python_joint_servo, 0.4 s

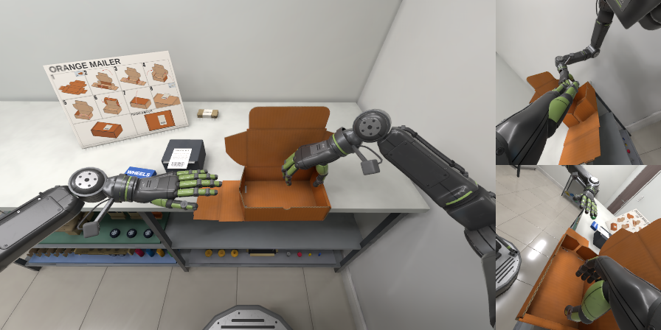R joints 54 47 -49 102 93 -77 -39, 452 -154 891, 1 1 -100, 13 99 1, 59, tips 15 10 124, 21 84 125, 4 84 125, -13 85 122, -27 87 109. L joints 23 63 -35 112 126 -51 -72, 377 148 880, 8 -54 -84, -10 83 -54, 30, tips 56 -103 74, 27 -143 97, 5 -153 102, -18 -145 97, -40 -123 86. Torso joints 369. Base. Head 0 47. Camera 100 2 1337, 68 0 -73, 0 -100 0
right.servo_j([0.949, 0.823, -0.848, 1.778, 1.616, -1.348, -0.679])
right.gripper.move(0.059)
right.move_thumb(0.015, 0.010, 0.124)
right.move_index(0.021, 0.084, 0.125)
right.move_middle(0.004, 0.084, 0.125)
right.move_ring(-0.013, 0.085, 0.122)
right.move_little(-0.027, 0.087, 0.109)
left.servo_j([0.408, 1.095, -0.615, 1.956, 2.202, -0.889, -1.251])
left.gripper.move(0.030)
left.move_thumb(0.056, -0.103, 0.074)
left.move_index(0.027, -0.143, 0.097)
left.move_middle(0.005, -0.153, 0.102)
left.move_ring(-0.018, -0.145, 0.097)
left.move_little(-0.040, -0.123, 0.086)
torso.move(0.369)
base.move(0.000, 0.000, 0.000)
head.move(0.000, 0.819)

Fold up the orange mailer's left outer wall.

right.servo_j([0.821, 0.792, -0.899, 1.728, 1.518, -1.223, -0.735])
right.move_ring(-0.013, 0.084, 0.122)
left.servo_j([0.404, 1.094, -0.612, 1.956, 2.204, -0.889, -1.256])
left.gripper.move(0.029)
left.move_thumb(0.056, -0.104, 0.075)
left.move_index(0.027, -0.144, 0.097)
left.move_middle(0.005, -0.154, 0.102)
